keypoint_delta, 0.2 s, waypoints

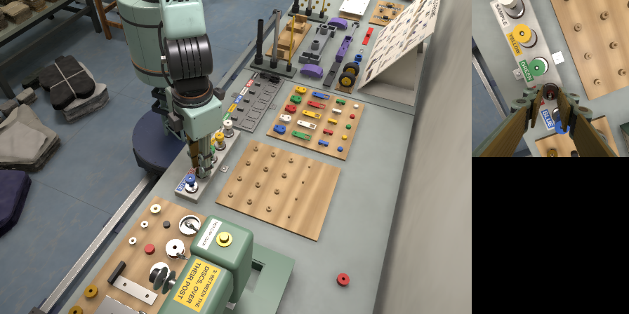R -96 746 608, 0 100 0, 57 0 -82, 29. Base. Camera 1590, 0 76 65, 100 0 0

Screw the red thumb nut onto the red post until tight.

R500494500500500500500500500 B500500500
